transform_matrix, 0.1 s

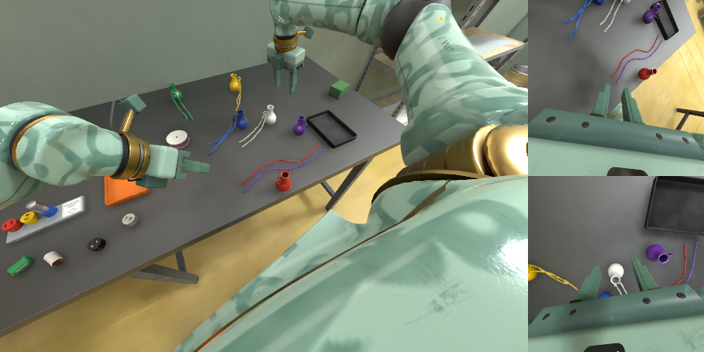R 581 -478 133, 0 -11 -99, -99 -13 1, 54. L 427 -77 159, 5 -62 -79, -83 -46 31, 22. Camera 160 -44 470, 43 -35 -83, -63 -78 0
right matrix: 0.126 -0.992 -0.001 0.581 -0.986 -0.126 -0.106 -0.478 0.105 0.015 -0.994 0.133; gripper: 0.054
left matrix: 0.549 -0.834 0.051 0.427 -0.639 -0.459 -0.617 -0.077 0.538 0.306 -0.785 0.159; gripper: 0.022

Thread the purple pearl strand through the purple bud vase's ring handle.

right matrix: 0.282 -0.959 -0.019 0.572 -0.956 -0.280 -0.093 -0.476 0.084 0.044 -0.996 0.138
left matrix: 0.511 -0.858 0.052 0.425 -0.669 -0.436 -0.602 -0.093 0.539 0.273 -0.797 0.161
